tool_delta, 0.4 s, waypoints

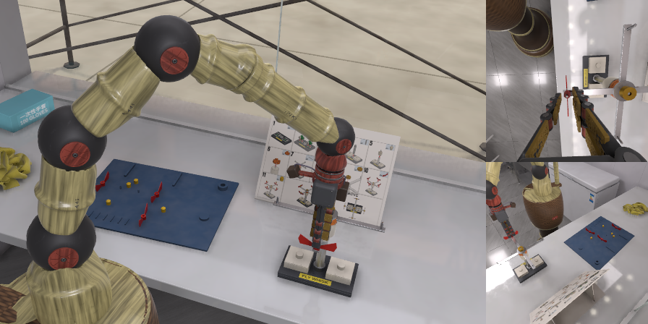R 217 839 953, 0 100 0, 33 0 94, 25. Base. Camera 1094, 2 55 83, 100 -4 0

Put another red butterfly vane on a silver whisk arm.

R559515465500500479503 B500500500
